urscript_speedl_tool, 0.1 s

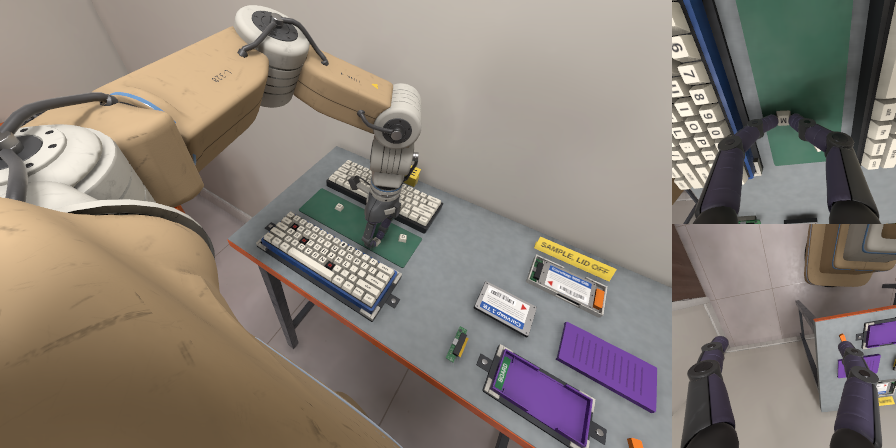R 514 349 -186, 0 100 0, -67 0 74, 126, tips 0 -74 146, 0 74 147. L 92 549 416, 0 100 0, 65 0 76, 11, tips 0 14 147, 0 -14 147. Base. Head 48 50. Camera 569, 0 77 64, 100 0 0

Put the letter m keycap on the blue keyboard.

speedl(in_tool([0.000, 0.000, 0.000, 0.00, 0.00, 0.00]), a=5) # right
rq_move(0) # right
set_thumb([0.000, 0.000, 0.000]) # right
set_index([0.000, 0.000, 0.000]) # right
speedl(in_tool([0.001, 0.000, -0.059, -0.02, -0.03, -0.04]), a=5) # left
rq_move(255) # left
set_thumb([0.000, 0.000, 0.000]) # left
set_index([0.000, 0.000, 0.000]) # left
set_base([0.000, 0.000, 0.00])
set_head([0.00, 0.00])
